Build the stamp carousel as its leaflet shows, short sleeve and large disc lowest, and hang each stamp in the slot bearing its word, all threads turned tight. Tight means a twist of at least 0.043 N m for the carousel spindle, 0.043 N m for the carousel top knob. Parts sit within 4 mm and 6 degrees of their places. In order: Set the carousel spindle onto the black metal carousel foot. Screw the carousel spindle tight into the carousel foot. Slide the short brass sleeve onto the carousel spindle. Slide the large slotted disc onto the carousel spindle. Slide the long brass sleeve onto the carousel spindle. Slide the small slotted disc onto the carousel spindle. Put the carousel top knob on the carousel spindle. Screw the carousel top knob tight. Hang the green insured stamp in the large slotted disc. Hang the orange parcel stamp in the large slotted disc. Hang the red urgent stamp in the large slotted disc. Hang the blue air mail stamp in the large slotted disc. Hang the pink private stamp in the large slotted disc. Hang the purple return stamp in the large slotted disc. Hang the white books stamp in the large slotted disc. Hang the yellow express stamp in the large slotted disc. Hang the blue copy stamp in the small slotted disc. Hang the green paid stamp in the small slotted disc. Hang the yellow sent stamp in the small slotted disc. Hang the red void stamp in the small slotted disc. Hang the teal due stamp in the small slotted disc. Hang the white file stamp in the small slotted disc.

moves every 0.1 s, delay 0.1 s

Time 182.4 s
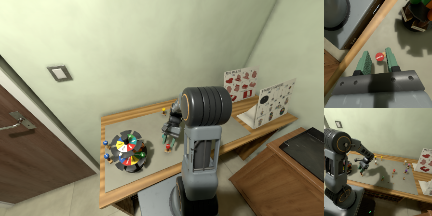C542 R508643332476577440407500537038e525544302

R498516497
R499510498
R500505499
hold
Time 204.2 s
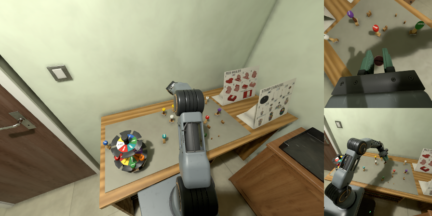C542 R550630397571567479471501404024e523564329

R447494464499530501500
R447494464499530501500
R446495464498529501500
R446498465498529501500
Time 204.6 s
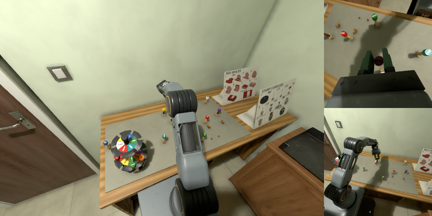C542 R527627381556566450433501426024e517563328

R447502465499528501500
R448506464499526501500
R447509464499526501500
R447512465499525501500
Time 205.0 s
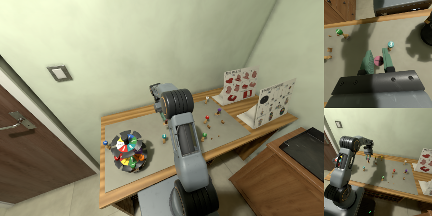C542 R505628365532566432409501458024e512561325

R448512465499525502500
R448511465499525502500
R450511467499524501500
R454510471499521501500
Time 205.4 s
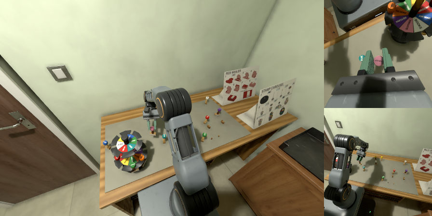C542 R483633349505565424400501494024e509558320

R465507478499517502500
R477505486500511502500
R488502494500506501500
hold
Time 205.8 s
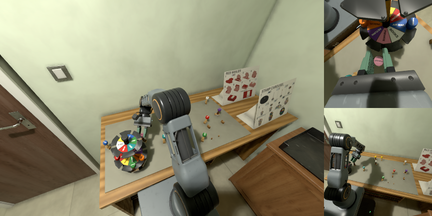C542 R470636340489565424401501515024e506555316

hold
hold
R498501495500499501500
R495501490
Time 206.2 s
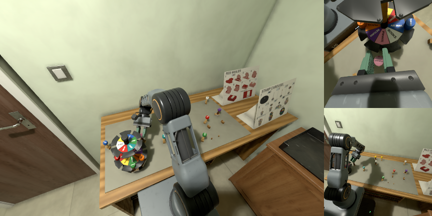C542 R469636340488564424401500516024e506555316

R493500486
R493500484
R493501484
R494502487
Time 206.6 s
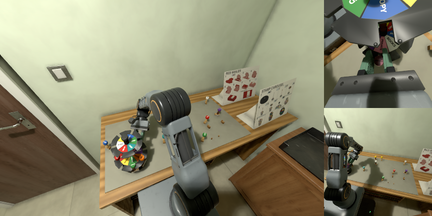C542 R466637334488564424401500515024e506553313

R497503493
R499504498500500500514
hold
hold
